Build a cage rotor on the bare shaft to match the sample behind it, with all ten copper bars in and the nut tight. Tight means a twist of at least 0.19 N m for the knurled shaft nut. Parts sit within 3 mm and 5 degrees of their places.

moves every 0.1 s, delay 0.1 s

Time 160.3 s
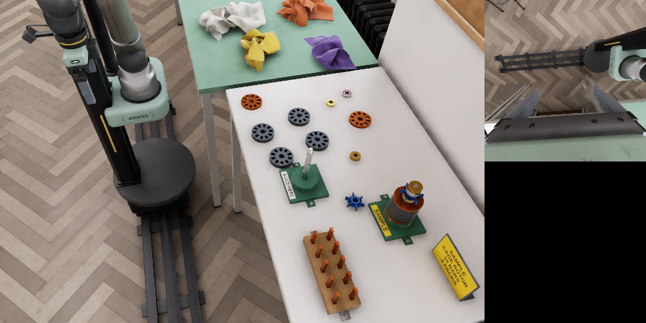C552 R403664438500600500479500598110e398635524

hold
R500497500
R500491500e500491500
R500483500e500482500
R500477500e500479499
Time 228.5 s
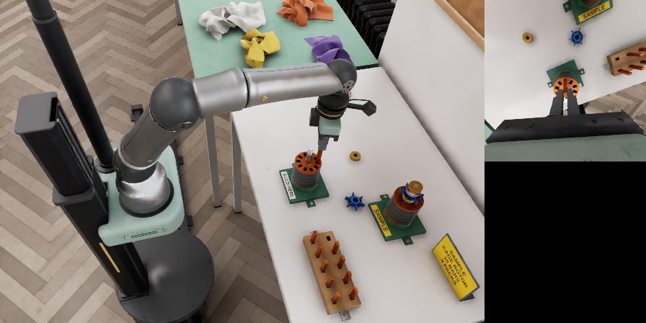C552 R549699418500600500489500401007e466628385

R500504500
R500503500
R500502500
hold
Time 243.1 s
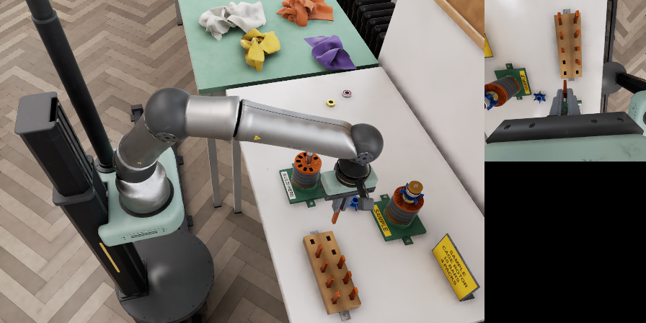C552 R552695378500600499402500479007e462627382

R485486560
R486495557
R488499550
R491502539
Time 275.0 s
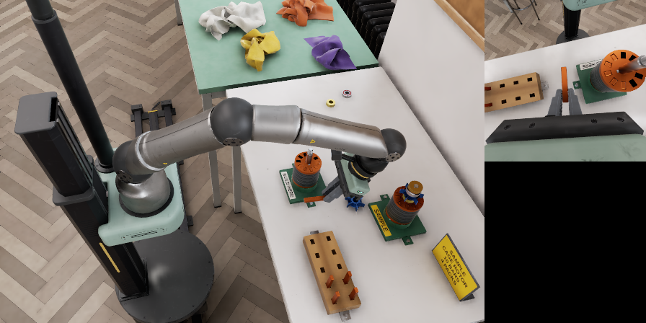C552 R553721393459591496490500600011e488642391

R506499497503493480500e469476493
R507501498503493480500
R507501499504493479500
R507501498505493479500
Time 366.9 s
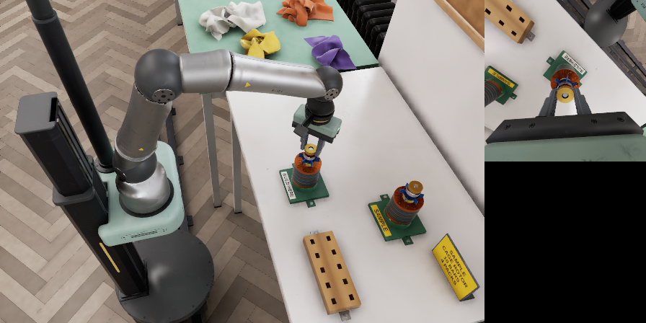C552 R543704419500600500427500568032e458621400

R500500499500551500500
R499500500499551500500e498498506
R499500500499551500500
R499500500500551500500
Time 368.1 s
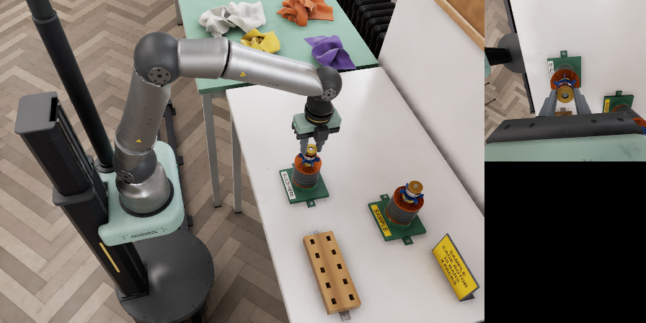C552 R543704419500600500600500504032e456619408

R499500501500551500500
R499500501500548500500
R499500501500537500500
R499500501500523500500
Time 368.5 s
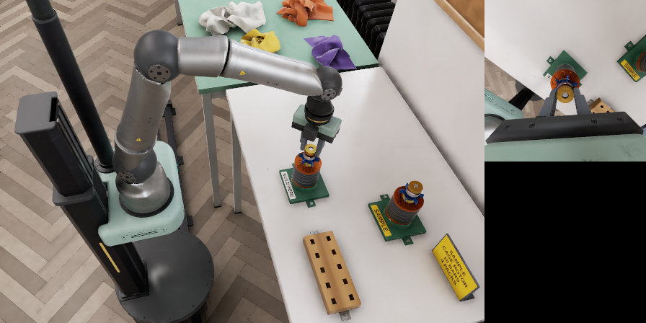C552 R543704419500600500577500436032e456619410

R499500501500511500500
hold
hold
R499500501500499500510
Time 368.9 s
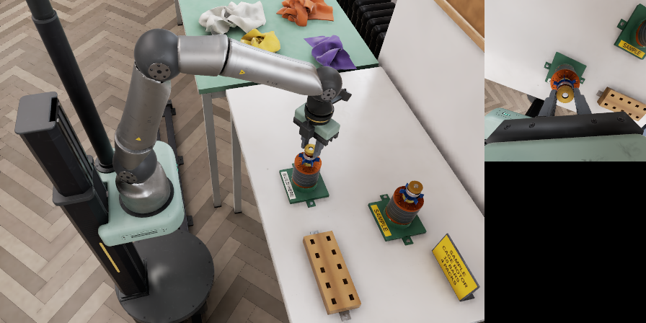C552 R543704419500600500566500425032e456619411

R499500501500499500508
hold
hold
R501500500500499500500
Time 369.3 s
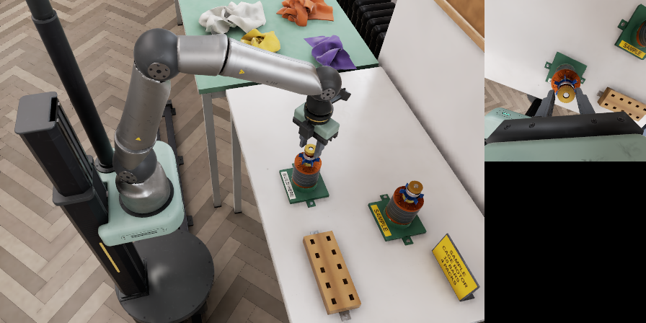C552 R542704419500600500567500425040e456619411

R501500500500492500500
R500500500500483500500
R499500499500469500500
R500500499500456500500
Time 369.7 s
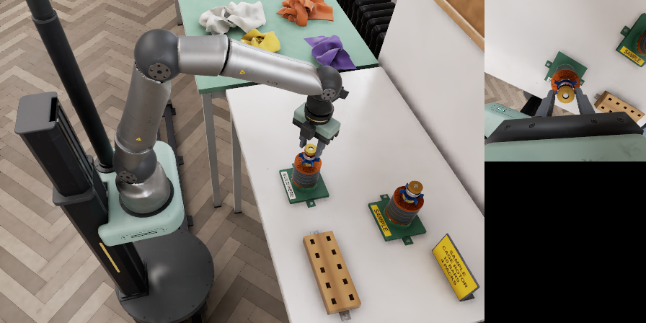C552 R543704419500600500580500439040e456619410

R500500500500450500500
R500500500500449500500e501501492
R500500500500449500500
R500500499500449500500
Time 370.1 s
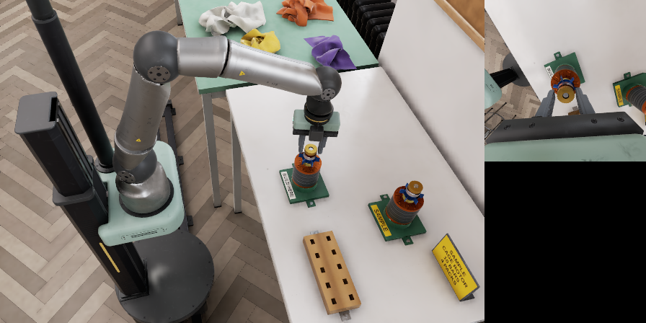C552 R543704419500600500599500511040e456619407

R500500500500449501500
R500500500500449501500
R501501500500449500500
R500500500500449500500
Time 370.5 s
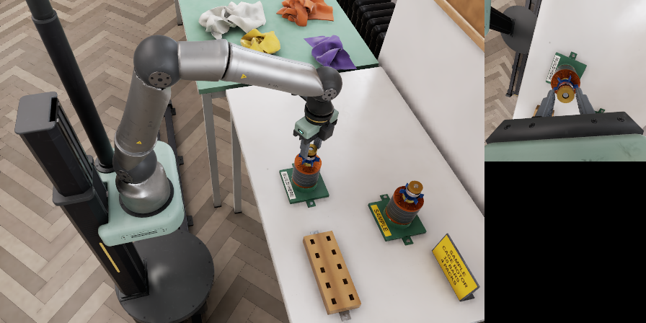C552 R543704419500600500563500578040e457620405

R500500500500449500500e501501491
R500500500500449500500
R500500499500449500500
R500500500500449500500
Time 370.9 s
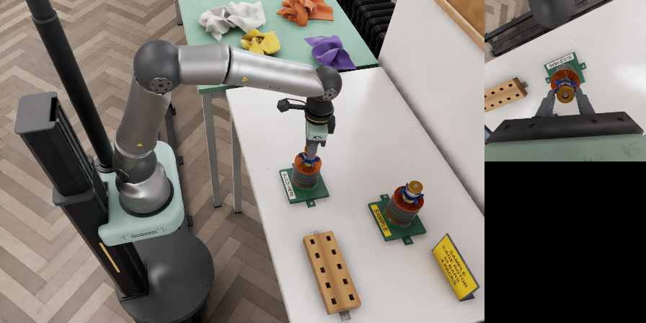C552 R543704419500600500490500600040e457620402

R500500500500449500500
R500500501500449500500e503503489
R501500501500449500500
R501500499500449500500
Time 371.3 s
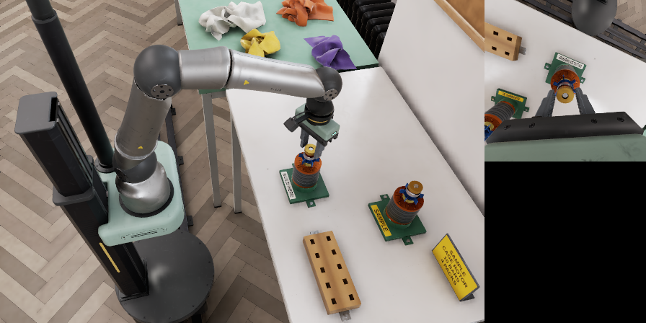C552 R543704419500600500423500563040e458621398

R500500500500449500500
R500500500500449500500
R500500500500449500500e503505486
R500500501500449500500
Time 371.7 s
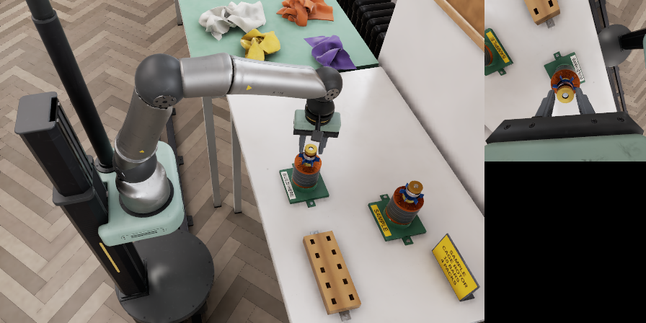C552 R543704419500600500400500490040e459623392

R500500500500450500500
R500500500500452500500e504506483
R500500500500463500500
R500500500500477500500
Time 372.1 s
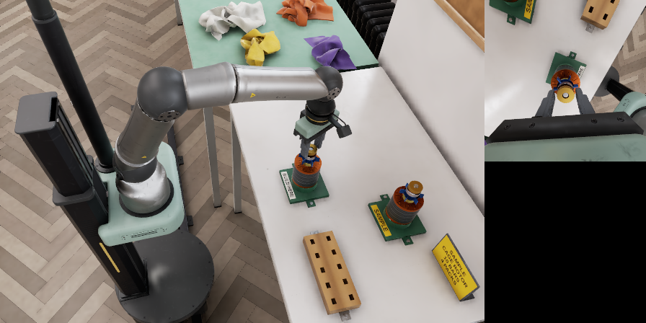C552 R543704419500600500433500426040e461625386

R500500501500489500500
R500500500
hold
R500500500500500500460
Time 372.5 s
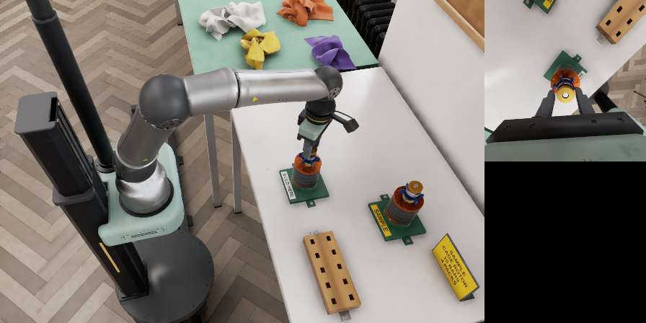C552 R543704419500600500444500417040e461626385

hold
hold
hold
R500500501500502500500
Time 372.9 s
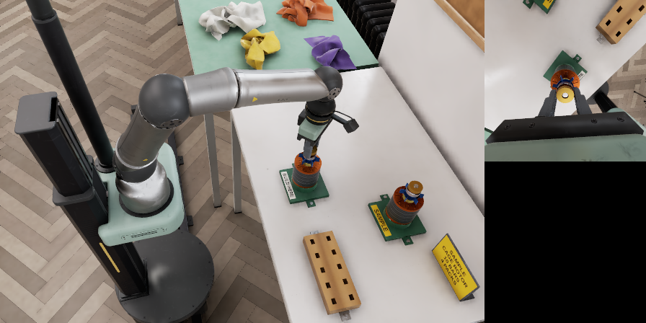C552 R543704419500600500444500417033e461626385

R500500501500508500500
R500500501500517500500
R500500501500531500500
R500500500500544500500
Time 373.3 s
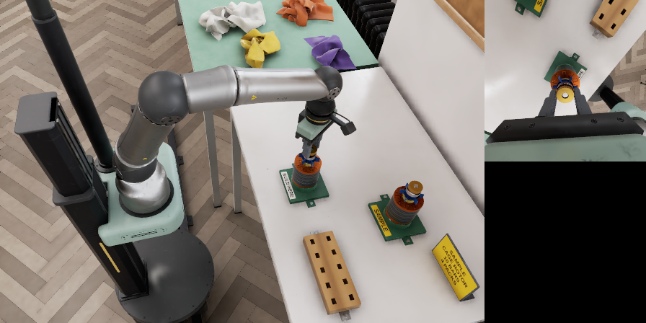C552 R543704419500600500429500429033e461625387

R500500500500550500500
R500500500500551500500
R500500500500551500500e497496511
R500500500500551500500
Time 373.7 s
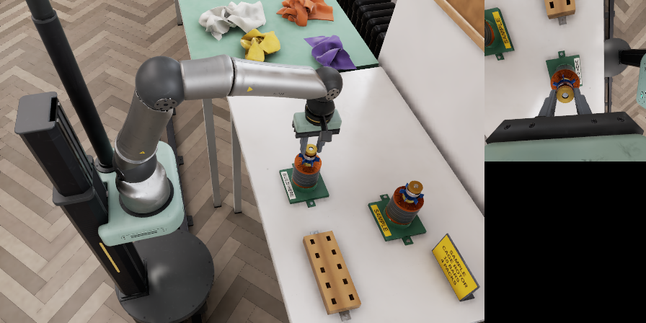C552 R543704419500600500400500496033e459622394

R500500500500551500500
R500500500500551500500
R500500500500552500500
R500500500500552500500
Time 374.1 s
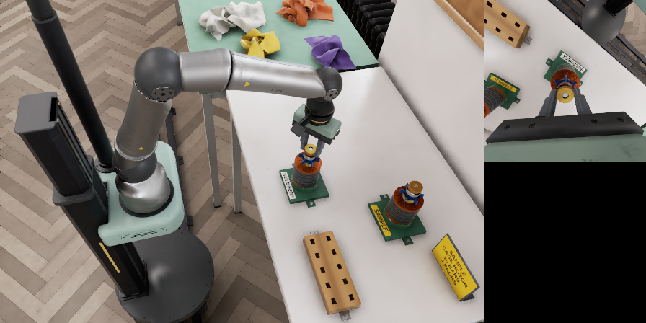C552 R543704419500600500427500568033e458621398

R500500500499551500500
R500500500500551500500e499499505
R500500500500551500500
R500500500500551500500
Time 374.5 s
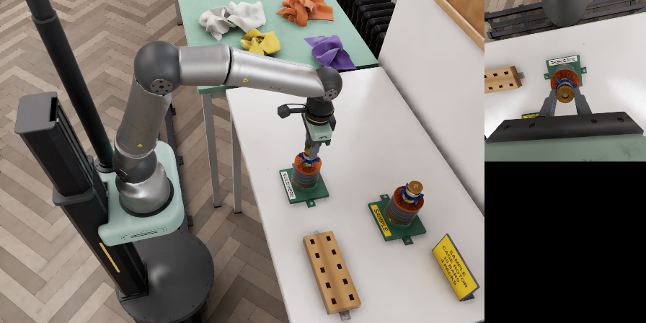C552 R543704419500600500506500600033e457620403

R499500500500551500500
R499500500500551500500
R499500500500551500500
R499500500500551500500
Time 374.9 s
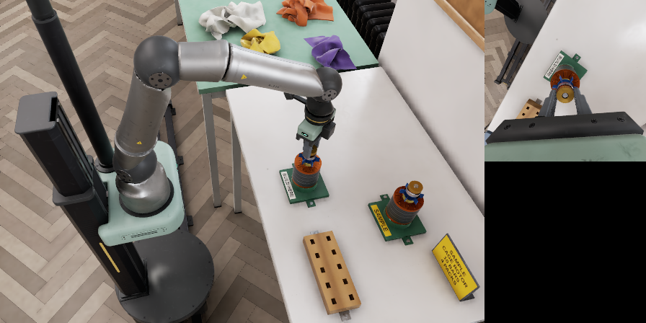C552 R543704419500600500575500567033e457619406

R499500500500551500500
R499500500500551500500
R499500500500551500500e500500502
R499500500500551500500
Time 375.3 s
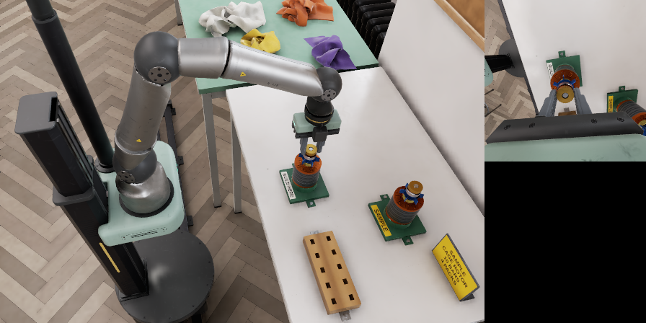C552 R543704419500600500600500495033e456619408

R499500500500551500500
R499500501500549500500
R499500501500537500500
R499500501500523500500
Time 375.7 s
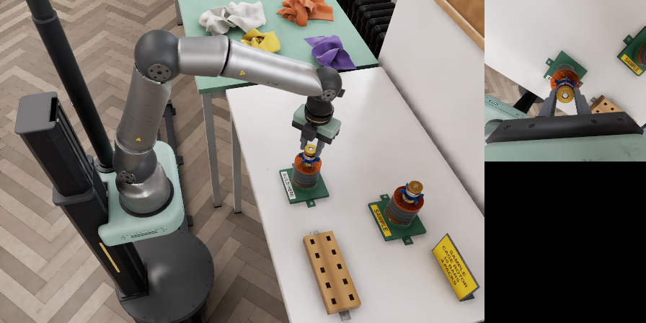C552 R543704419500600500574500432033e456619410

R499500500500511500500
hold
hold
R499500501500499500510
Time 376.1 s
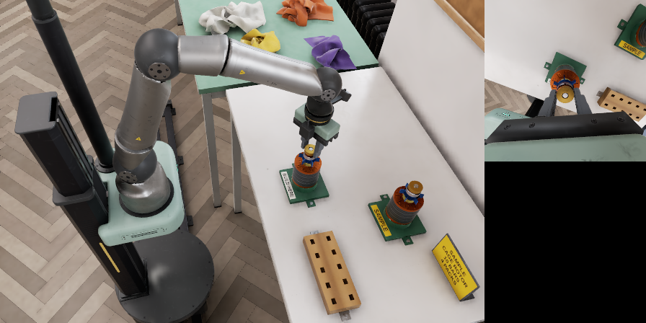C552 R543704419500600500566500425033e456619411

R499500501500499500507
R500500500500498500500
R500500500500492500500
R500500500500483500500
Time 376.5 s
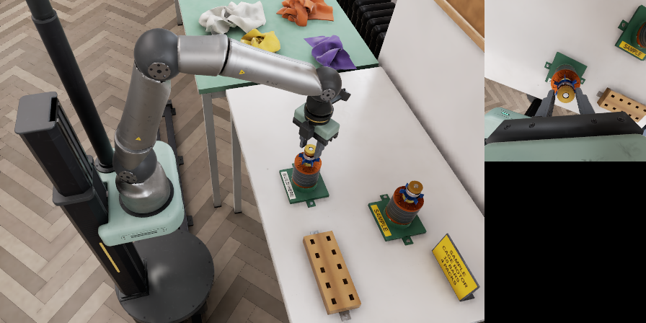C552 R543704419500600500570500429040e456619411

R500500500500469500500
R500500499500456500500
R500500499500451500500
R500500500500449500500e501501492
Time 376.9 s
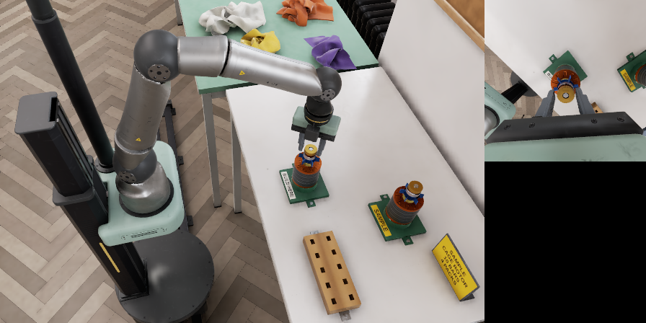C552 R542704419500600500596500472040e456619410

R500501500500449500500
R500500499500449500500
R500500500500449500500
R500500500500449500500
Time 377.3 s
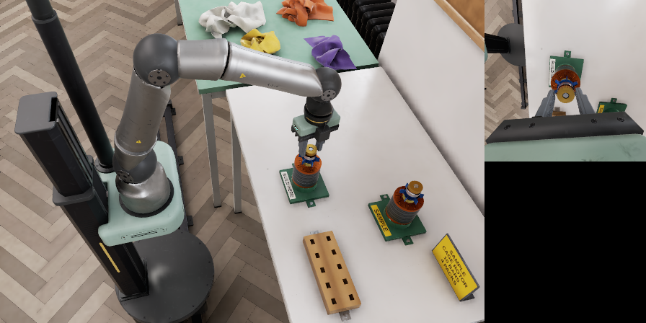C552 R543704419500600500583500556040e456619406

R500500500500449500500
R501500500500449500500
R501500500499449500500e503502491
R500500500499449500500
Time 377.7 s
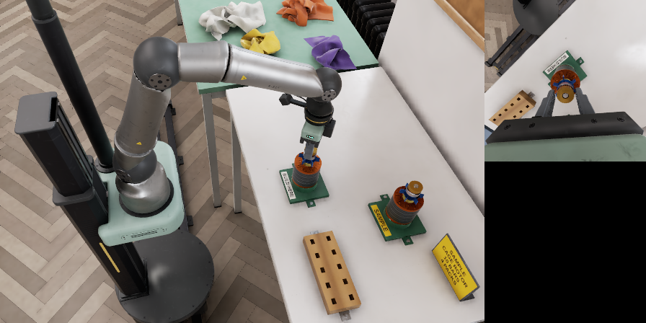C552 R543704419500600500520500598040e457620404

R500500499500449500500
R500500500500448501500
R500500500500448500500
R500500501500449500500
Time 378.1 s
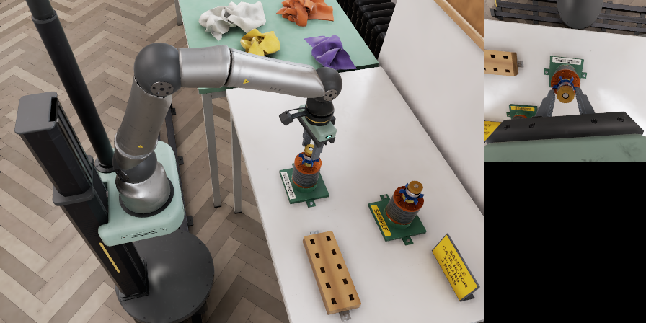C552 R543704419500600500444500583040e458621400

R500500500500449500500e503503488
R501500500500449500500
R500500500500450500500
R500500501500449500500
